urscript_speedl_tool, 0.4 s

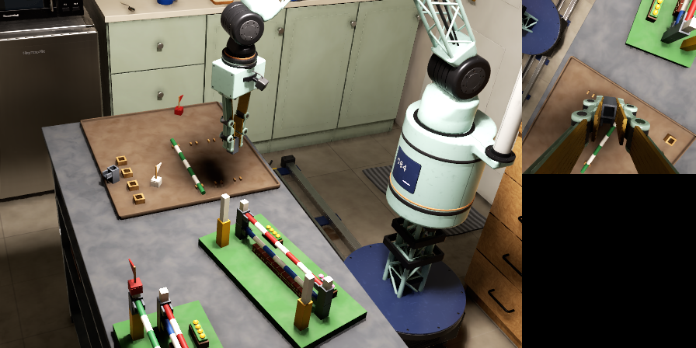R 4 940 1486, -1 100 2, -66 1 -75, 23. Base. Camera 1122, 5 58 82, 100 -9 0

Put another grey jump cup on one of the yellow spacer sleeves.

speedl(in_tool([0.208, 0.114, -0.045, -0.02, 0.00, 0.10]), a=5)
rq_move(235)
set_base([0.000, 0.000, 0.000])
